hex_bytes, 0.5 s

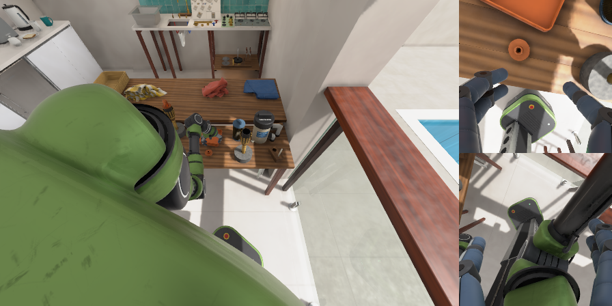R 311 129 -106, 6 100 4, 53 0 -85, 126, tips 0 -75 146, 12 74 147, -12 74 147. L -113 801 600, 1 99 12, 99 -2 11, 70, tips 0 44 146, 12 -42 146, -12 -43 147. Base. Head 40 57. Camera 1722, 0 84 54, 100 0 0

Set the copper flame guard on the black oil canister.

7FF7FA7FF8008008000008008008008008008008008008008B4682C0583D750746723800800800800800800800800800800800800800800
